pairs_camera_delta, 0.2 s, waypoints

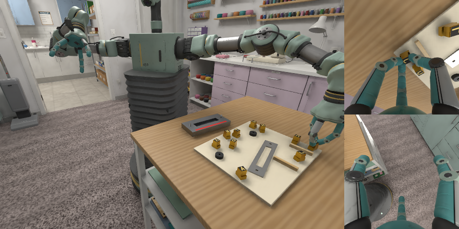R -428 -241 734, 9 95 -29, -92 19 34, 142, tips 0 -82 147, 71 41 147, -71 41 147. L 511 91 587, 1 90 43, -90 20 -39, 9, tips 0 26 146, 4 -2 147, -6 -3 146. Base. Camera 1166, -1 -90 -43

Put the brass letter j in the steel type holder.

R: rotation rx=-0.1 ry=+0.0 rz=+0.0 | L: position x=+0 y=+0 z=+0 grip=+9 thumb thumb_x=+0 thumb_y=-22 thumb_z=-10 index index_x=-26 index_y=+15 index_z=-23 middle middle_x=+24 middle_y=+14 middle_z=-20 | base forward=+0 left=+0 turn_left=+0.0
